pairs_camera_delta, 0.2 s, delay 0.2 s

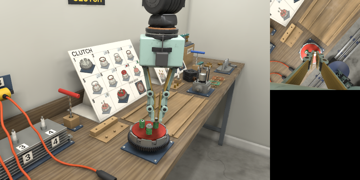R 68 75 678, -2 93 36, 100 3 -3, 9. Camera 1250, 2 -93 -36

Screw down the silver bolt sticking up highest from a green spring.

position x=+0 y=+0 z=+0 rotation rx=-0.1 ry=+6.0 rz=+2.4 grip=-9
